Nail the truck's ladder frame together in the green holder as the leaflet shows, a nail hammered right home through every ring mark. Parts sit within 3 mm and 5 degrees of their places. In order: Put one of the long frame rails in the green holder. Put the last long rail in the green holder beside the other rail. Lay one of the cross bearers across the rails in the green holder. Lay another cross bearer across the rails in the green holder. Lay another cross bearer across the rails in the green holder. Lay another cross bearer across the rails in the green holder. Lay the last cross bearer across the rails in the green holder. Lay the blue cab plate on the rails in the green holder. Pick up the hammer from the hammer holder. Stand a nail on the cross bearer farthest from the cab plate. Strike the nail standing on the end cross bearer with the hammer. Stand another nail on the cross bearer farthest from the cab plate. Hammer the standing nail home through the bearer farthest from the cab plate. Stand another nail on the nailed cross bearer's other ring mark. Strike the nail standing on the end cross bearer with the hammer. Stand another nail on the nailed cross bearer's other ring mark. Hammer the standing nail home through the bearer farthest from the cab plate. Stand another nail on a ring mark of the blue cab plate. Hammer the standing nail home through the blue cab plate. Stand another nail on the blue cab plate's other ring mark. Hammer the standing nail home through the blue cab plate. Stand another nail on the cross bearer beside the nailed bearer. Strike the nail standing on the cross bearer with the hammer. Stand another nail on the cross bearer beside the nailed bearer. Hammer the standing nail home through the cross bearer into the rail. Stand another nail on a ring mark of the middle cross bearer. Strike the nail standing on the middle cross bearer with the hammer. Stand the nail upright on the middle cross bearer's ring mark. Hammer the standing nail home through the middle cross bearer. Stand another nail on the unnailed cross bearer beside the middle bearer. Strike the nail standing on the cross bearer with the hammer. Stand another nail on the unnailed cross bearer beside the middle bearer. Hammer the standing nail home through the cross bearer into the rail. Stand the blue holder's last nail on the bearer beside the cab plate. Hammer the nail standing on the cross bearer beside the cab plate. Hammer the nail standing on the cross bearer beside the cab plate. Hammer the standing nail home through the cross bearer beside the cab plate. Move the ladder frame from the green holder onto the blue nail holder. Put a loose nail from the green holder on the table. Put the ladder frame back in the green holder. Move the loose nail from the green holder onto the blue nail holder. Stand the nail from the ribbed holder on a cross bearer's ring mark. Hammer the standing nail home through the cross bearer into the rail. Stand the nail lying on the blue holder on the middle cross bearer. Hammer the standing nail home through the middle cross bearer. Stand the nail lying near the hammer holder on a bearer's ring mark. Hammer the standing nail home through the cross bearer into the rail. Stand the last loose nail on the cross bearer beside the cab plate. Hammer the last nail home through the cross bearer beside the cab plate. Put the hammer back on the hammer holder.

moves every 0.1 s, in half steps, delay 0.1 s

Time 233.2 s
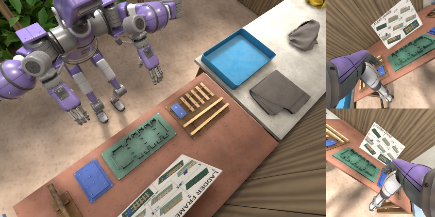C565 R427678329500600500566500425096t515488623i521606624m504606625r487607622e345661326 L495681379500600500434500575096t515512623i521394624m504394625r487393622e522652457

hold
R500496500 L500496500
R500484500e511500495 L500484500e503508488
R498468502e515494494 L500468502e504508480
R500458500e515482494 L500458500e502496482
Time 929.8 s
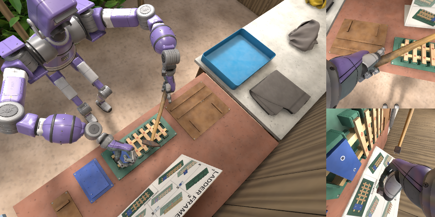C565 R479714277529541413595500531000t518540606i520551608m507543569r490542561e372667313 L510713372445581482417450526000t564403579i522461563m506459552r488460547e490665459

Rt500501499 L485460504483488452500
Ri500498499 L485462504483488450500
L485462504483488450500
L485464504483488452500e496496520
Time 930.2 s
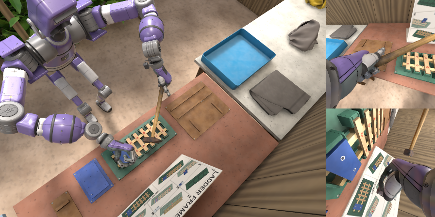C565 R479714277529541413595500531000t517539606i519551608m507543569r490542561e372667313 L508705372480593470403486521000t564404579i522462563m506459552r488460547e488659468

L486464502483488450500e499504508
L488466503483488450500e502512498
L486464502483488450500e501506490
L486466502483488450500e500502480
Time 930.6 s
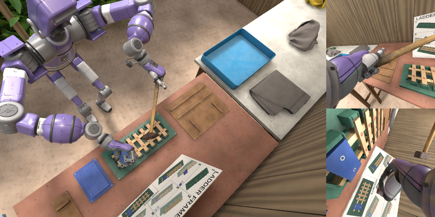C565 R479714277529541413595500531000t517539606i519551608m507543568r490542561e372667313 L506698373518591462404524512000t565404579i522462563m505459552r488459547e488660468

L486466500483486450500e499494470
L488470501485486452500
L490470501485488454500
L490474501486490458500
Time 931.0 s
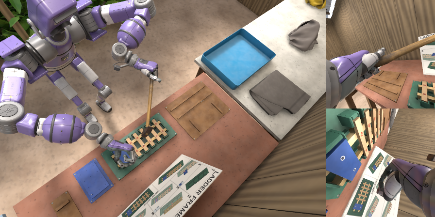C565 R479714277529541413595500531000t517539606i519551608m507543568r490542561e372667313 L505691373553574458419558500000t565404579i522462562m505459552r488459547e488658462

L492480501488492466500
L495446493476494479500e492486477
L497330470434494495500e485456492
L498300468425498502500e482456496
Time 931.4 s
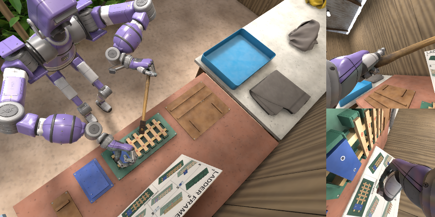C565 R479714277528541413595500531000t517539606i519551608m507543568r490542561e372667313 L505672369566553447430568481000t565404579i522463562m505459552r488459547e487654457

L498502504496500500500e502504502
L504728537577500496500e519556488
L508836551615500495500e523588454
L501760544591502496500e514570449
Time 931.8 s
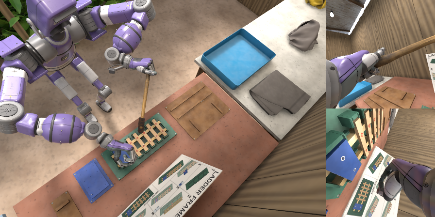C565 R479714277529541413595500531000t517539606i519551608m507543568r490542561e372667313 L505701375568566468431573505000t564404579i522463562m505459552r488459547e489661453

L495506506502500502500e500500502
L495336471429500506500t499500500e495464542
L494454477435500505500t498499500e507522509
L498636496t501501502e514588465
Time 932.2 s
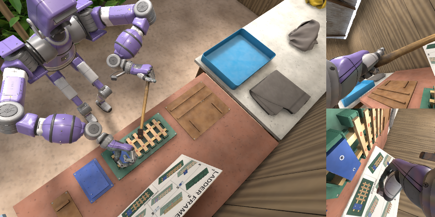C565 R479713278529540413595500531000t517539606i519551608m507543568r490542561e372667313 L504698373567561458431572494000t562402577i522463561m505459552r488459548e489663453

L502632498t502502502
L498540498
hold
hold
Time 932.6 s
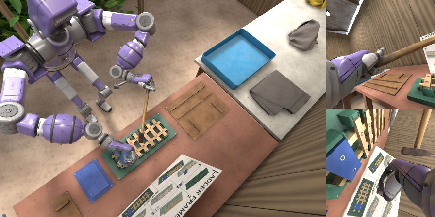C565 R479714277529541413595500531000t517539606i519551608m507543568r490542561e372667313 L504714373567561458431572494000t564403579i522463562m505459552r488459548e491672448

L500502500496500504500
L500500502
R497500508500494500500 L500498502
R496502518502486500500
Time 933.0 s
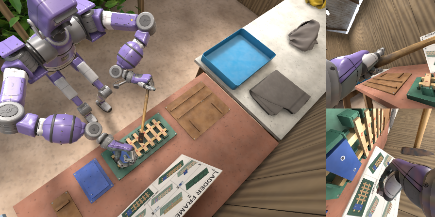C565 R479714278530541414594500533000t517539606i519551608m507543568r490542561e372668313 L504715373567561458430572494000t563403579i522463562m505459552r488459548e491672449

R495504524502476500500
R495504530502468502500
R494506536502466502500
R494506536502466502500
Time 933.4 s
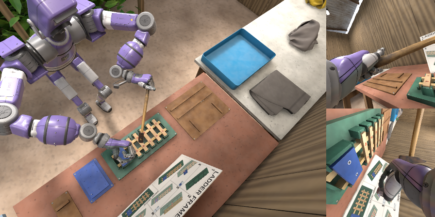C565 R479715285547542422585501552000t517539606i519551608m507543568r490542561e366668311 L504715373567561458430572494000t563403579i522463562m505459552r488459548e491672449

R494506534502464502500
R496506534502464502500
R496506534502464500500
R496506534502464500500
